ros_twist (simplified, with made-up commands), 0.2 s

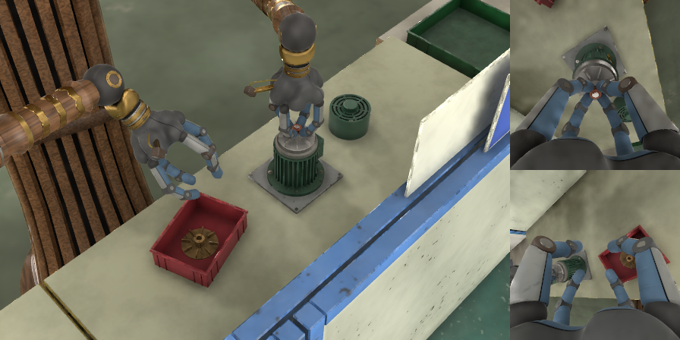R 461 232 260, 40 50 -77, -61 -48 -63, 70, tips 0 -45 179, 45 0 179, 0 45 179, -45 0 179. L 352 511 183, 1 1 -100, -82 -57 -1, 15, tips 0 17 178, 16 0 178, 0 -18 178, -19 0 177. Camera 1394 -24 1356, -61 25 -75, 40 91 -3

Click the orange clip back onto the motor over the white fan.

right_twist: {linear: {x: 0.003, y: 0.003, z: -0.002}, angular: {x: 0.00, y: 0.00, z: 0.00}}
right_gripper: {position: 0.070}
right_thumb: {thumb_x: 0.000, thumb_y: 0.000, thumb_z: 0.000}
right_index: {index_x: 0.000, index_y: 0.000, index_z: 0.000}
right_middle: {middle_x: 0.000, middle_y: 0.000, middle_z: 0.000}
right_ring: {ring_x: 0.000, ring_y: 0.000, ring_z: 0.000}
left_twist: {linear: {x: 0.002, y: 0.004, z: 0.049}, angular: {x: 0.00, y: 0.00, z: 0.00}}
left_gripper: {position: 0.001}
left_thumb: {thumb_x: 0.000, thumb_y: 0.000, thumb_z: 0.000}
left_index: {index_x: 0.000, index_y: 0.000, index_z: 0.000}
left_middle: {middle_x: 0.000, middle_y: 0.000, middle_z: 0.000}
left_ring: {ring_x: 0.000, ring_y: 0.000, ring_z: 0.000}
